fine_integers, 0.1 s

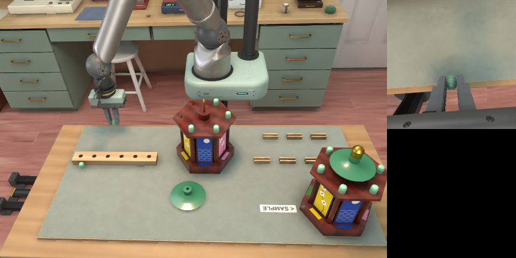R 316 -344 59, 0 0 -100, 0 -100 0, 15. Camera 1188 8 820, -74 -6 -67, -5 100 -4
31606,-34387,5924,31415,-19,75,1453

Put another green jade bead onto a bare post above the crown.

31979,-30258,8524,31428,-9,48,0
